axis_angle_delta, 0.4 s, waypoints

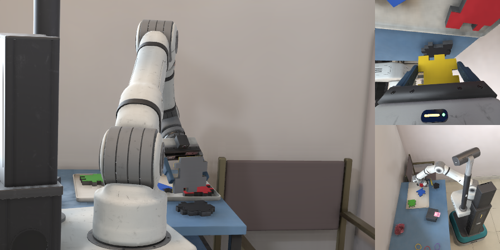R 371 394 861, 2 -75 -67, 100 4 0, 96. Base. Camera -352 -1114 1278, 42 89 -16, 91 -42 5

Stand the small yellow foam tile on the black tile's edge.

position: -0.2 -0.1 -2.9; rotation: -0.98 0.17 -0.02 0.4; gripper: 9.6
base: 0.0 0.0 0.0
